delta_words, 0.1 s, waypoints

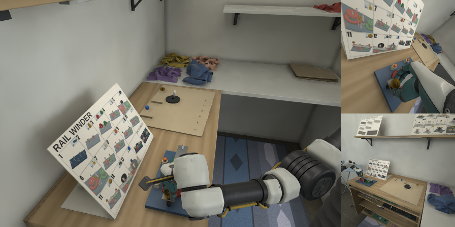R 0 563 427, 0 100 -1, -32 1 95, 21, tips 14 29 124, 23 66 125, 6 64 125, -10 43 56, -22 42 51. Base. Camera 642, 0 54 84, 100 0 0

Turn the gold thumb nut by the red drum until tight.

R left 1 near 1 cw 23 close 16t505521493i499489497m500492497r500499500l500500500 B500500500
